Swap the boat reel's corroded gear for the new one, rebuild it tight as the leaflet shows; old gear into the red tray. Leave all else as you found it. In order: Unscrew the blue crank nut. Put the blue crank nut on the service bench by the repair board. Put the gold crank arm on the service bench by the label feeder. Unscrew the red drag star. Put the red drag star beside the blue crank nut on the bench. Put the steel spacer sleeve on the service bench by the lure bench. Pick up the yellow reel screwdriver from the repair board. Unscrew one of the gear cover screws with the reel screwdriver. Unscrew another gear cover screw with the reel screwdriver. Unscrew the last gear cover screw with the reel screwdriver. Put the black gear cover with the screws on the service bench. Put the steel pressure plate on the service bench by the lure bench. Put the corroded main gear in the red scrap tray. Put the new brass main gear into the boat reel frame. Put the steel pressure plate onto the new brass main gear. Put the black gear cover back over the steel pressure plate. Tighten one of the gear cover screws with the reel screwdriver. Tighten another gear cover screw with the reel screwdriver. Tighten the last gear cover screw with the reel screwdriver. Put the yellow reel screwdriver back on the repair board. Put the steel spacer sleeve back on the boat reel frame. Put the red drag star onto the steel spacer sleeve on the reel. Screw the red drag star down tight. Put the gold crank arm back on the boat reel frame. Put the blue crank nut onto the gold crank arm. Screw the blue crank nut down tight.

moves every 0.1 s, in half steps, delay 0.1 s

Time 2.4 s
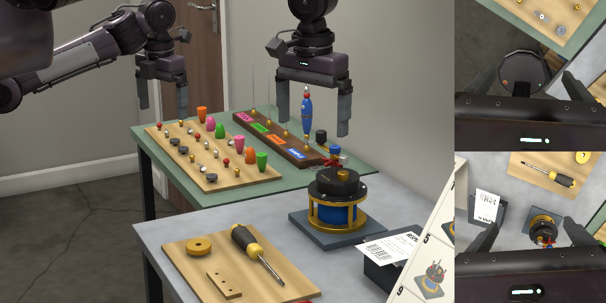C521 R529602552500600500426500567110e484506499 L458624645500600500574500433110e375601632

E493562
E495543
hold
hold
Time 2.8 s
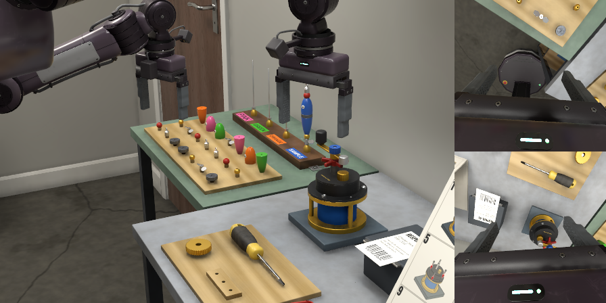C521 R529602552500600500426500567110e484506499 L458624645500600500574500433110e375601632

hold
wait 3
R496500499 L496500499
R496510499e504516503 L496510499e504510501
R496526499e504532503 L498528500e504528501
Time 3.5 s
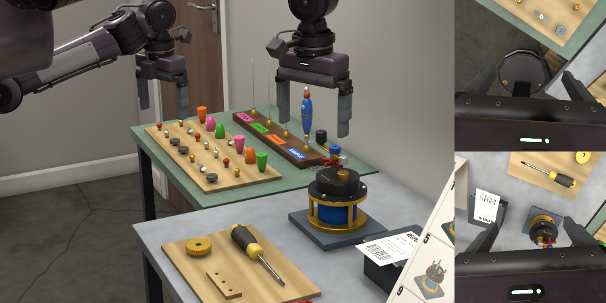C521 R529602552500600500426500567110e484506499 L458624645500600500574500433110e374601632

R496540499e504544503 L498542500e504540499
R498544500e504548503 L498544500e502542498
R498542500e504546501 L496542499e502540500
R496532497e502540502 L496534501e506538501
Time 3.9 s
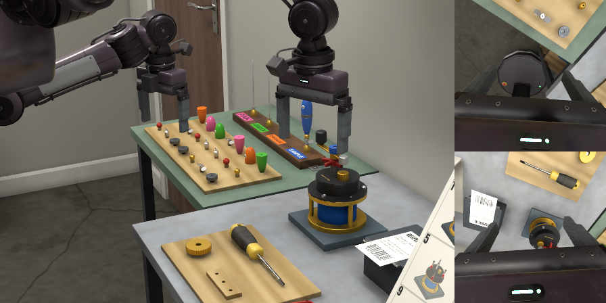C521 R529612552500600500426500567110e484517499 L458633645500600500574500433110e374611632

R494516497e500524502 L496516501e506522501
L498502500
hold
hold
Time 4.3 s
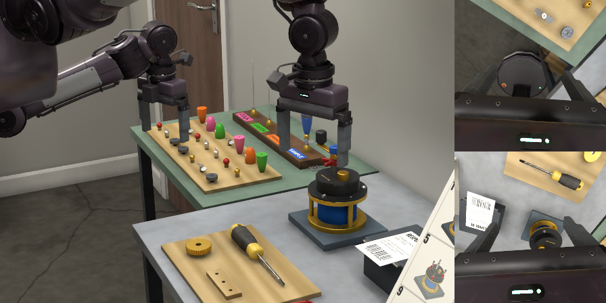C521 R529615552500600500426500567110e483519499 L458637645500600500574500433110e375614632

hold
R504496511500508500460e511498514
R513494527500516500460e521494530
R525494548500528500460e534500547
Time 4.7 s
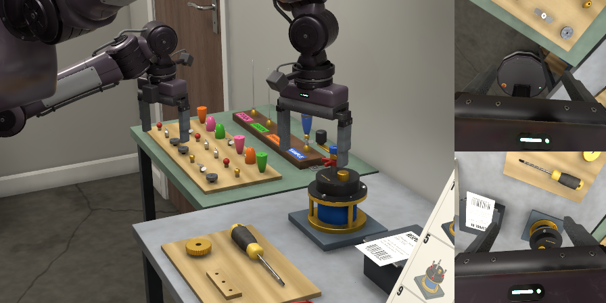C521 R530615554500600500429500570110e485519502 L458637645500600500574500433110e375614632

R537492564500538500460e541502561
R543492573500546500460
R546492580500550498460
R545490584500550498467
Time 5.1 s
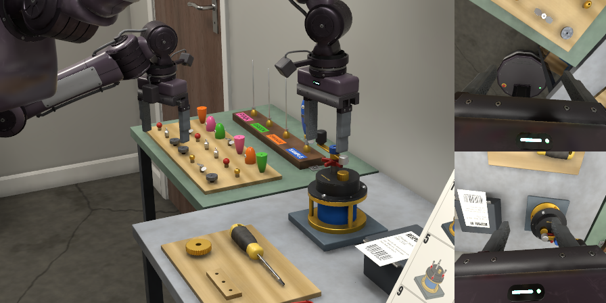C521 R539614568499600499453500588059e494517518 L458637645500600500574500433110e375614632

R542490579500548498500
R533492563502538498500
R521494541502524498500
R509496518500512500500
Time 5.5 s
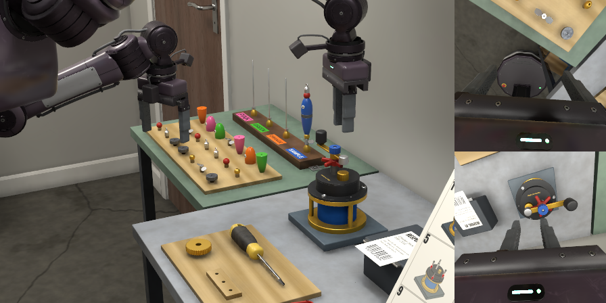C521 R548613584500600500483500599033e498516534 L458637646500600500574500433110e375614632

hold
hold
hold
hold
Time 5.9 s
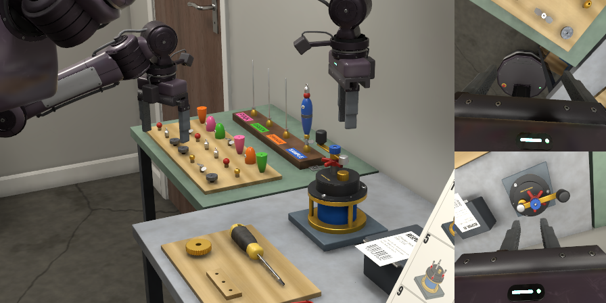C521 R549612585500600500487500599033e498516535 L458637645500600500574500433110e374614632

hold
R496496499
R494496497
R494496497
hold
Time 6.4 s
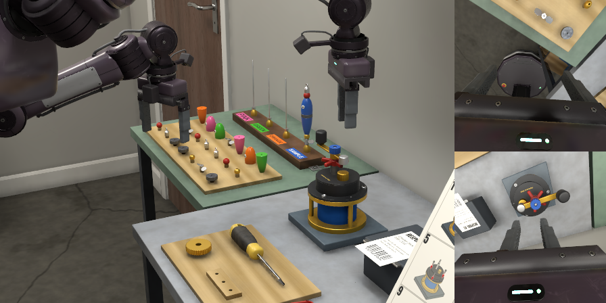C521 R549612585500600500486500599033e498516535 L458637645500600500574500433110e375614632

hold
R489498504
R480500508
R475508512
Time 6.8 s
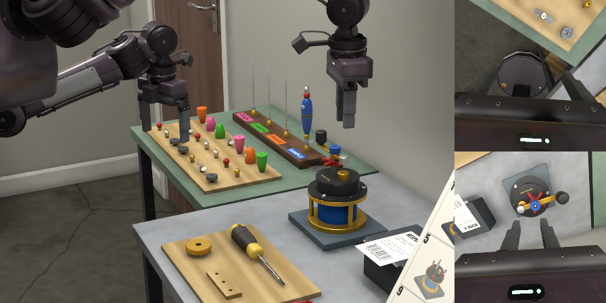C521 R547612586500600500486500599033e498515535 L458637645500600500574500433110e375614632

R473518511
R480534506
R489546502
R496546501502500498500
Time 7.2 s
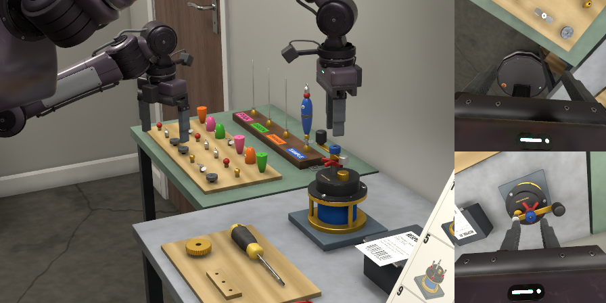C521 R543620588500600499486501599033e499518535 L458637645500600500574500433110e375614632

R498536500
R496520499 L496498499
R496508501
R496502499
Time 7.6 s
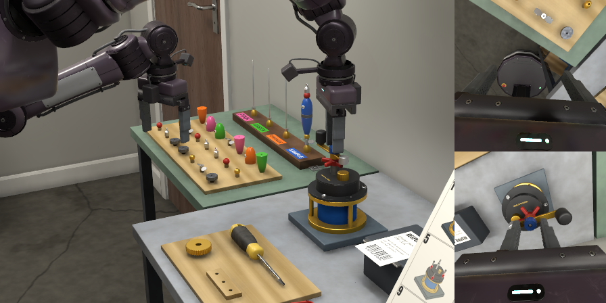C521 R543626588500600500486500599033e500521535 L458637645500600500574500433110e374614632

hold
R498498500500500500467
hold
hold
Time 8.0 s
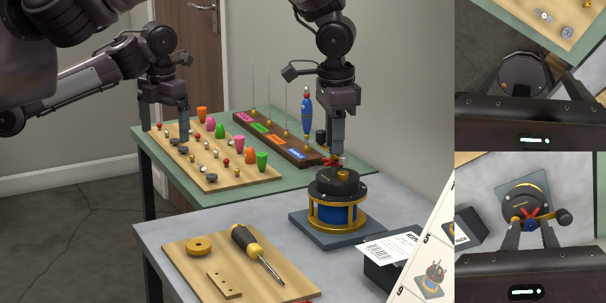C521 R544626588500600500486500599033e500521535 L458637645500600500574500433110e374614632

hold
hold
hold
hold
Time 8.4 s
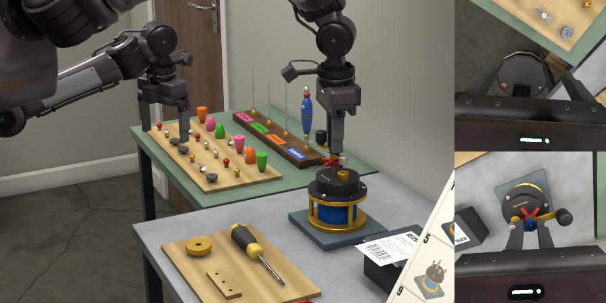C521 R544626588500600500486500599021e500521535 L458637645500600500574500433110e374614632

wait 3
R496496501
hold
hold
R496496501500452500500
R496496501500404500500
R496496501500386500500
R496496501500384500500
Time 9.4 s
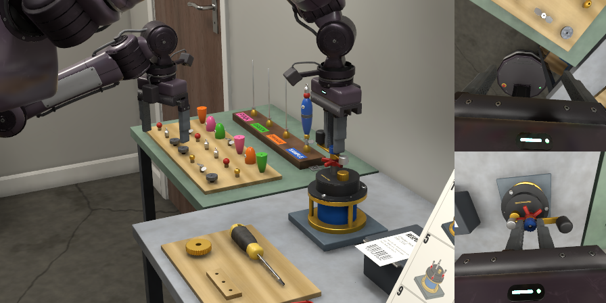C521 R544626588500600500444500583021e499517538 L458637645500600500574500433110e374614632

R495496503500384500500
R495496503500384500500
R495496503500384500500
R495496503502384500500e495488517
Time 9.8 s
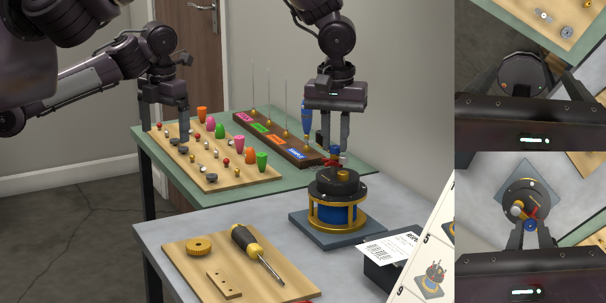C521 R544626588500600500402500521021e498513542 L458637645500600500574500433110e374614632

R495496503502384500500e501500506
R493496503500384500500e502504502
R493496503500384500500e501504504
R493496503502384500500e501504504
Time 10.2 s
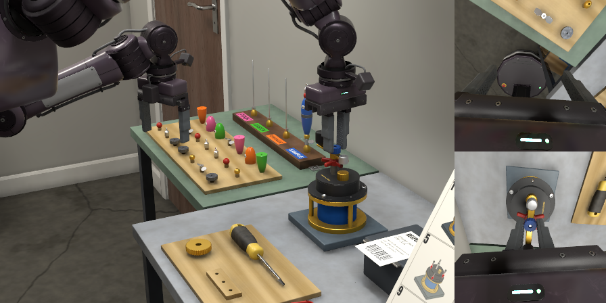C521 R544626588500600499428500430021e497512543 L458637645500600500574500433110e374614632

R493496503502384500500e503504505
R493496503500384500500e503506505
R493496503500384502500e503504507
R494496501500384502500e503504507
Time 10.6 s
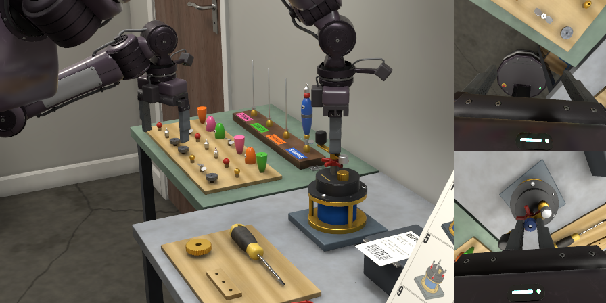C521 R544626588500600499508499400021e497512543 L458637645500600500574500433110e374614632

R494496501500384500500e501504504
R494496501502384500500e502506502
R494496501500384500500e500500508
R494496501500384500500e502502509
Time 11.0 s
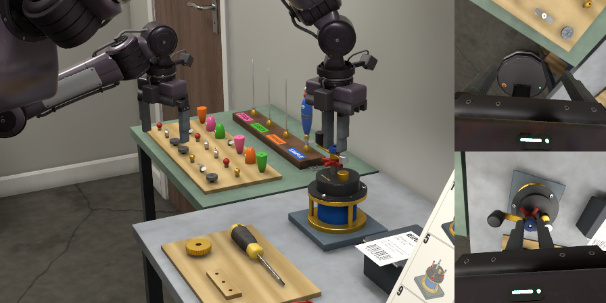C521 R544626588500600500575499434021e497512543 L458637645500600500574500433110e374615632

R494496501500384502500e503504505
R494496501500384502500e504506503
R494496501500384502500e504508503
R496496501500384502500
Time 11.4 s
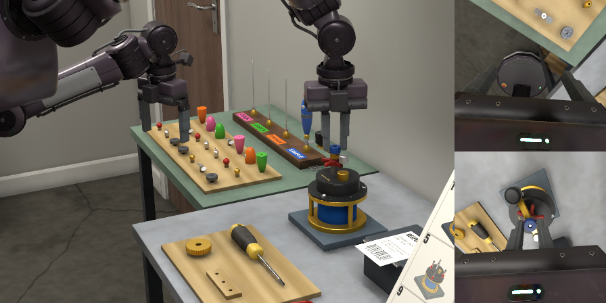C521 R544626588501600499597500526021e497512543 L458637645500600500574500433110e374614632

R496496501502386502500e494488523
R496496501500394500500
R496496501500434500500
R496496501500476500500
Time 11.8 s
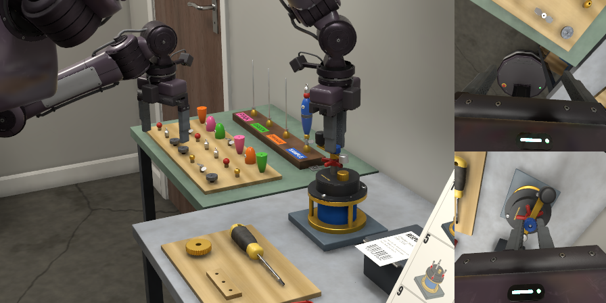C521 R544626588500600500554500584021e495509547 L458637645500600500574500433110e374614632

hold
hold
R496496501500502500510
R496496501500502500509
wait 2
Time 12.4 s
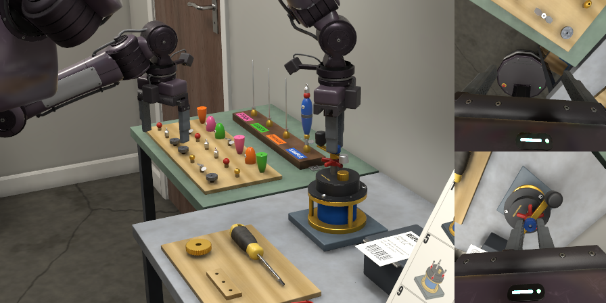C521 R544626588500600500544500590021e495508547 L458637645500600500574500433110e374614632

hold
hold
R498498498500510500500
R498498498500548500500
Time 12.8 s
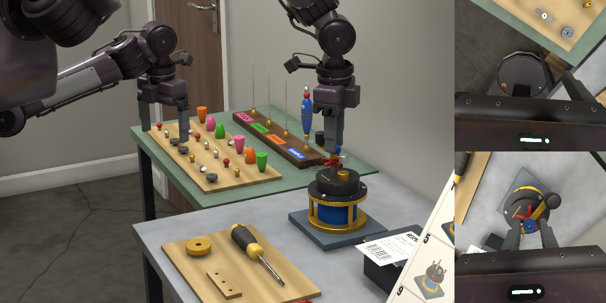C521 R543625588500600500547500588030e495508547 L458637645500600500574500433110e374614632

R498498498500590500500
R496498499500610500500
R496498499500614500500e515532476
R496498499500614500500
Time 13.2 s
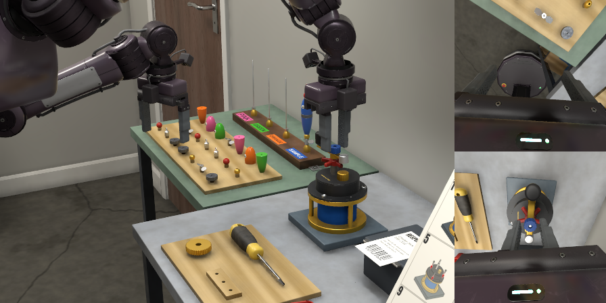C521 R543625588500600500595500531030e497513542 L458637645500600500574500433110e374614632

R496496499500614500500
R496496499500612500500
R496498499500612500500
R498498500498614500500
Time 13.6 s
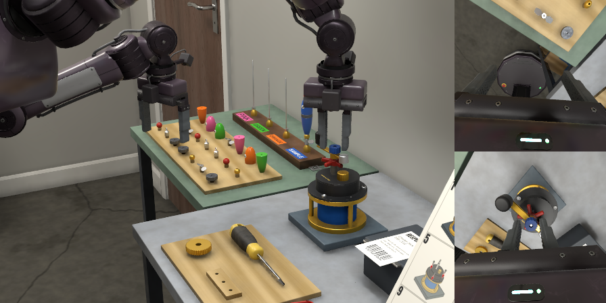C521 R543625588500600500586500448030e499518537 L458637645500600500574500433110e375614632

R498498500498614500500e510530492
R496498501500614500500
R496498499500614500500e504512499
R496496499500614500500
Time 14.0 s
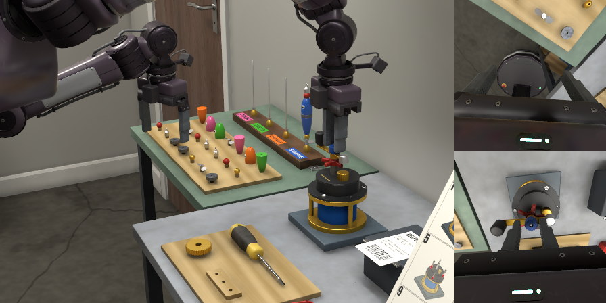C521 R543625588499600500516500401030e501523535 L458637645500600500574500433110e375614632

R496496501500612498500e501500506
R496498499498614500500
R498496500500614500500e502502509
R498498498500614500500e500498508
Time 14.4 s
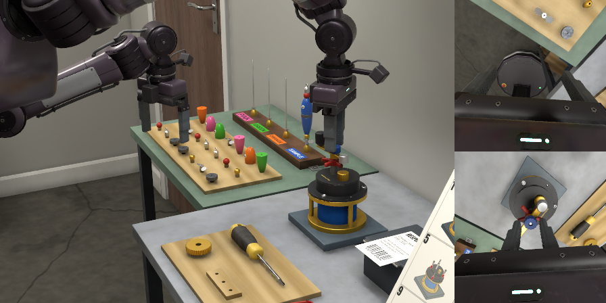C521 R543625588500600500435500424030e501523534 L458637645500600500574500433110e374614632

R496498499500612500500
R496498499500612500500e502500511
R496498499500614500500
R496496501500614500500e502500511
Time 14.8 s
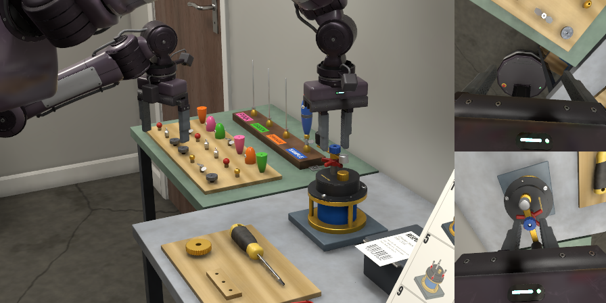C521 R543625588500600500401500488030e501523534 L458637645500600500574500433110e374614632

R496498499500614500500e500496510
R498496500500614500500
R498496500500606500470e503508505
R496498497500566500500
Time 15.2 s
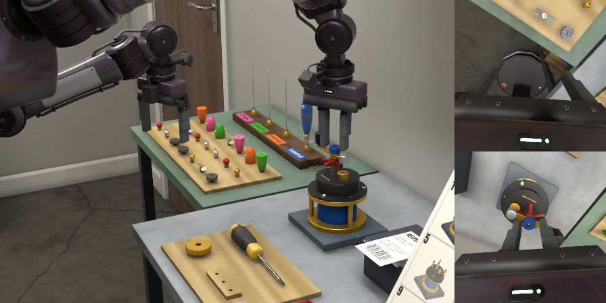C521 R544625588500600500426500568030e501523534 L458637645500600500574500433110e374614632

R496498499500522500500
hold
R496498499500500500500
hold
hold
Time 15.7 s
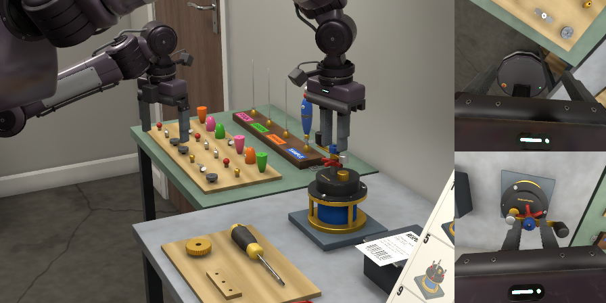C521 R543625588500600500441500581030e501524534 L458637645500600500574500433110e374614632

hold
hold
hold
R496498501500492500500
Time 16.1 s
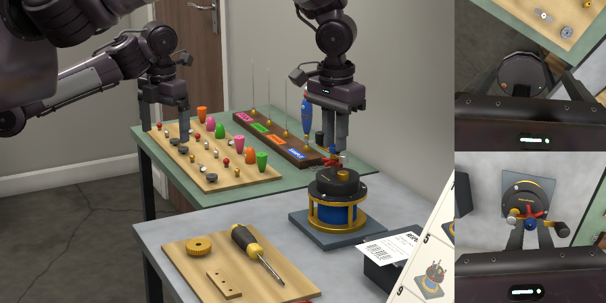C521 R544625588500600500441500581021e501524534 L458637645500600500574500433110e374614632

R496498501500452500500
R496498501500408500500
R495496503500390500500
R495496503500386500500
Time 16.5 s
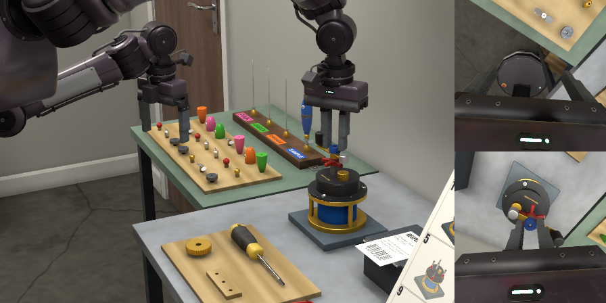C521 R544625588500600500411500546021e500522535 L458637645500600500574500433110e374614632

R495496503500384500500
R495496503502384500500
R495496503502386500500
R495496503500386500500
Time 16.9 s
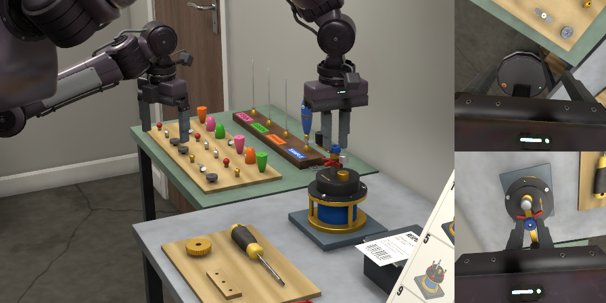C521 R544625588500600500407500463021e499516539 L458637645500600500574500433110e374614632

R495496503500384500500
R493496503500384500500e494486521
R494496501500386500500e500498512
R494496501500386500500e503504507
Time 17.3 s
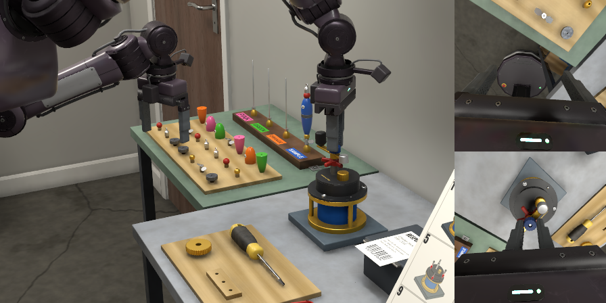C521 R544625588500600500468500405021e497511543 L458637645500600500574500433110e374614632

R494496501500384502500e503506507
R493496503500384502500e502504511
R493496503500386500500e500500510
R493496503500386500500e501502506
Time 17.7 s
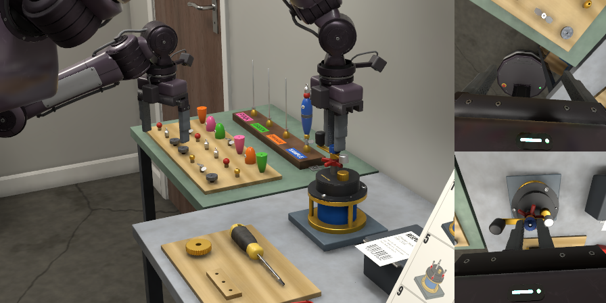C521 R544625588500600499552500414021e497511543 L458637645500600500574500433110e374614632

R494496501500386500500e504506503
R494496501502384500500e503504507
R496496501502384500500e500500508
R496496501500386500500e503504507
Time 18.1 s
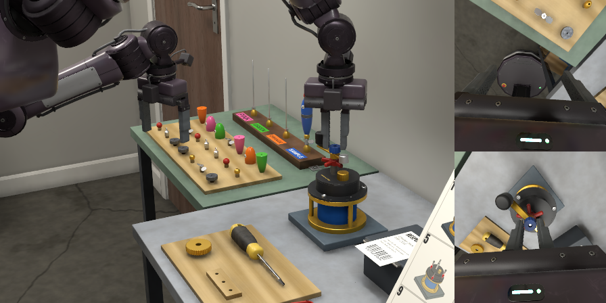C521 R544625588500600500600500494021e496511543 L458637645500600500574500433110e374614632

R496496501500386500500e504508503
R496496501500384500500e503506505
R496496501500384500500e500498512
R496496501500394502500
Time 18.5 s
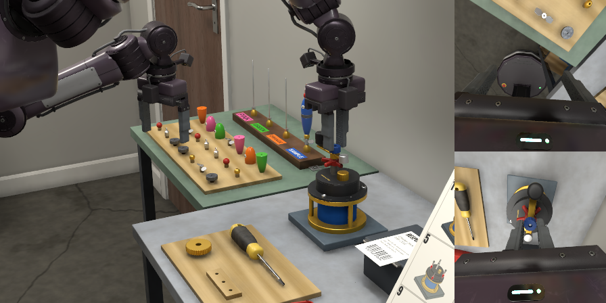C521 R544625588501600500576500565021e497511543 L458637645500600500574500433110e374614632

R496496501500434502500
hold
hold
R496496501500500500500
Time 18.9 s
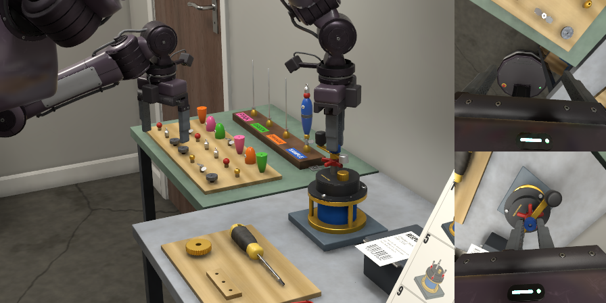C521 R544625588500600500544500590021e496509546 L458637645500600500574500433110e374614632

R496496501500500500510
R496496501500500500509
hold
hold
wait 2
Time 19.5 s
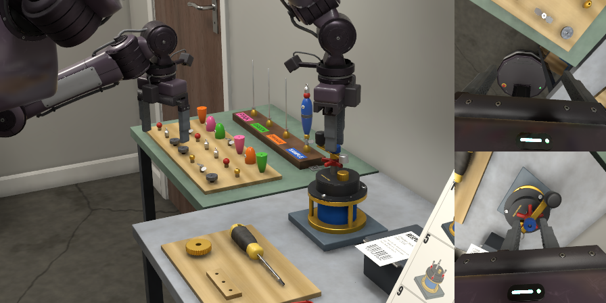C521 R543625588500600500544500590030e495509546 L458637645500600500574500433110e374614632

R498498498500510500500
R498498500500550500500
R496498499500590500500
R496498499500610500500e515532476
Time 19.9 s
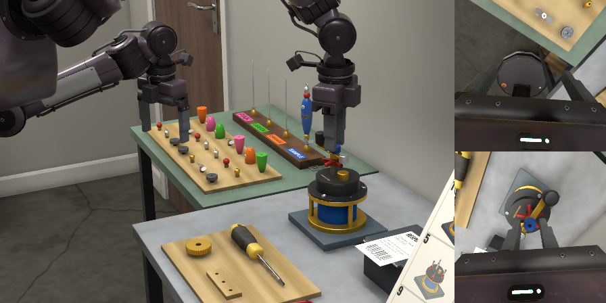C521 R544625588500600500558500581030e496510545 L458637645500600500574500433110e374614632

R496498499500614498500
R496498499500614500500
R498498500500612500500
R498498500498612500500
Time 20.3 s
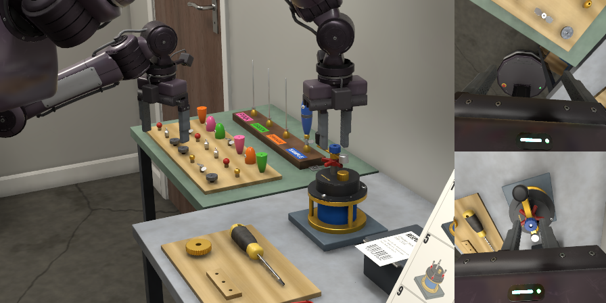C521 R543625588500600500600500499030e499517538 L458637645500600500574500433110e374614632

R496498499500614500500
R496498499500614500500e510530488
R496498499500614500500
R496498499500614500500e504514499
